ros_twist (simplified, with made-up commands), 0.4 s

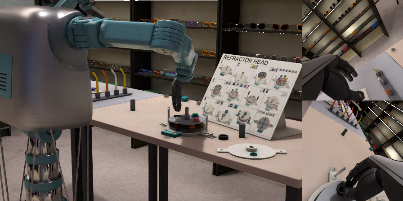R 413 -318 946, 1 0 -100, 65 76 0, 15, tips 15 31 124, 24 61 125, 6 61 125. L 550 347 1195, 0 0 -100, -98 -18 0, 36, tips 15 -21 125, 24 -72 125, 6 -73 125. Base. Camera -882 -1486 1340, 69 70 -21, 71 -70 0

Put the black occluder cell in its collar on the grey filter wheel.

right_twist: {linear: {x: -0.001, y: -0.001, z: -0.017}, angular: {x: 0.00, y: 0.00, z: 0.00}}
right_gripper: {position: 0.000}
right_thumb: {thumb_x: 0.000, thumb_y: 0.000, thumb_z: 0.000}
right_index: {index_x: 0.000, index_y: 0.000, index_z: 0.000}
right_middle: {middle_x: 0.000, middle_y: 0.000, middle_z: 0.000}
left_twist: {linear: {x: 0.000, y: 0.000, z: 0.000}, angular: {x: 0.00, y: 0.00, z: 0.00}}
left_gripper: {position: 0.036}
left_thumb: {thumb_x: 0.000, thumb_y: 0.000, thumb_z: 0.000}
left_index: {index_x: 0.000, index_y: 0.000, index_z: 0.000}
left_middle: {middle_x: 0.000, middle_y: 0.000, middle_z: 0.000}
cmd_vel: {linear: {x: 0.000, y: 0.000}, angular: {z: 0.000}}
